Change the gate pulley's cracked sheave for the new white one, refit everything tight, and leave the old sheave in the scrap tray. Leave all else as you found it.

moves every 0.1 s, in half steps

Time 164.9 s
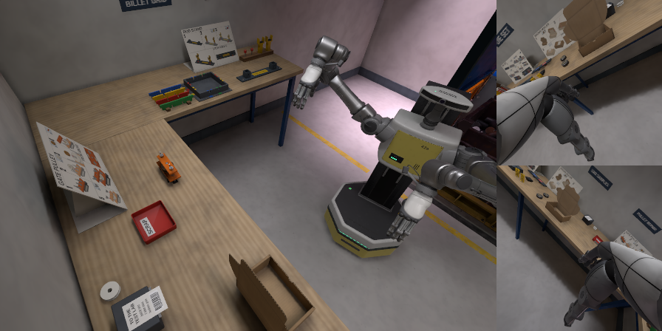C546 R576662507500600500439500421104t509490633i525612635m507613635r489613631e619667590 L650709376500600500561500579103t509510633i525388635m506387635r489387631e749678380

R504498502 L502498501
R504496500 L504496502
R504490500e501488498 L504490502e498494499
R504480502e501480498 L503482499e498486499
R504472502e501472498 L503474499e497476501
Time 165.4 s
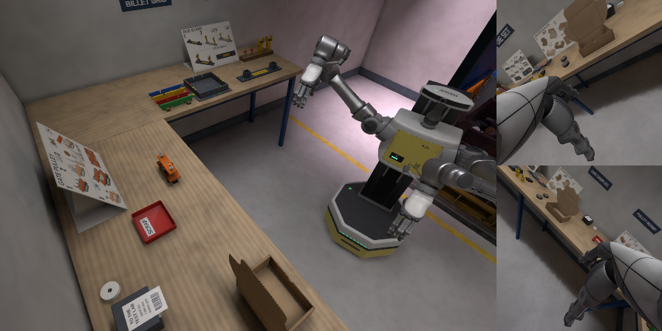C546 R576660507500600500439500421104t509490633i525612635m507613635r489613631e619665590 L650707376500600500561500579103t509510633i525388635m506387635r489387631e749676380

R504466500e501466498 L504466502e497470501
R504460500e501458498 L504458502e497464501
R504452502e505450498 L502452501e497460501
R504448502e506446496 L503450499e496458503
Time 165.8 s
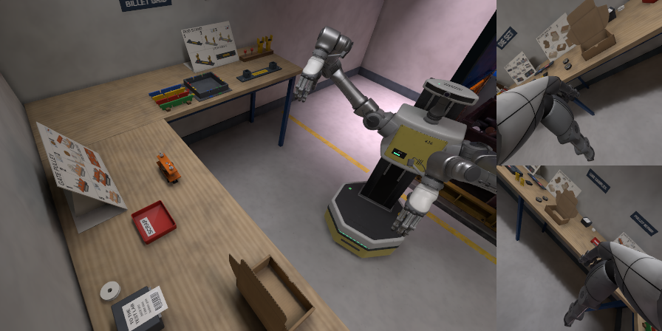C546 R576652507500600500439500421104t509490633i525612635m507613635r489613631e620656590 L650699376500600500561500579103t509510633i525388635m506387635r489387631e749668380

R502452501e504450496 L504452500e497460501
R503458499e501456498 L504458500e497462501
R504460500e500458500 L502460501e497462501
R504458502e500458500 L502458501e496462500
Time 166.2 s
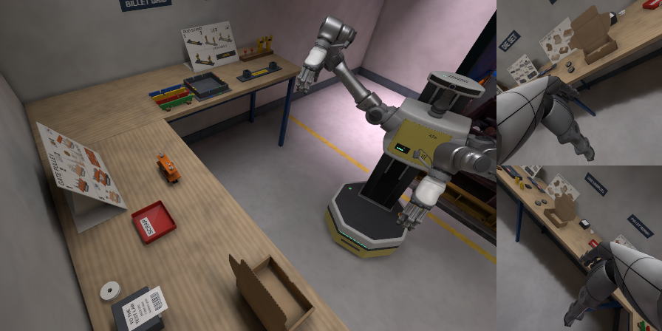C546 R576642507500600500439500421104t509490633i525612635m507613635r489613631e620646590 L650689376500600500561500579103t509510633i525388635m506387635r489387631e749659380

R504454502e504452497 L504454502e497458501
R504456502e502454496 L504456502e497460501
R504460500e499460497 L504460500e496464500
R504462500e498460499 L503462499e496464498
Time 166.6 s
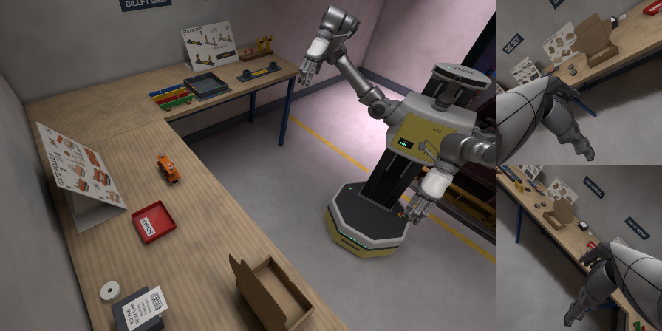C546 R576633507500600500439500421104t509490633i525612635m507613635r489613631e620637590 L650680377500600500561500579103t509510633i525388635m506387635r489387631e749649380

R504458502e501456498 L503458499e496462500
R504456502e501456498 L502458501e497462501
R504456502e502454496 L504456502e497460501
R504458500e501456498 L504458502e497460501
